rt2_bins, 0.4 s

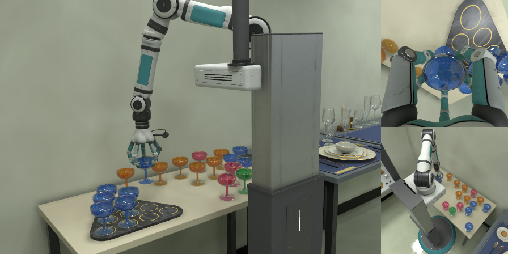R 419 306 930, -1 -1 -100, 13 99 -1, 78, tips 0 -47 146, 46 -15 146, 28 38 146, -27 38 146, -46 -15 146. Base. Camera -978 1059 1398, 80 -57 -20, -59 -81 -3

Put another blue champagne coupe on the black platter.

0 141 174 93 127 128 131 153 128 128 128 128 128 128 129 128 128 128 128 128 128 128 128 128 128 128
